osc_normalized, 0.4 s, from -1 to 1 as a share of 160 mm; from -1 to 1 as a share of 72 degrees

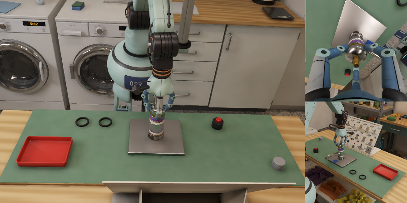R 435 65 145, 0 -1 -100, -100 3 0, 45, tips 0 -30 146, 27 16 146, -26 15 146. Base. Camera 1176 -7 764, -79 5 -62, 3 100 5

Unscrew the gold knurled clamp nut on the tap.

[0.002, 0.002, -0.002, 0.001, 0.003, -0.053, 0.27, 0.000, -0.128, 0.040, 0.131, 0.098, 0.054, -0.138, 0.077, 0.053, 0.000, 0.000, 0.000]
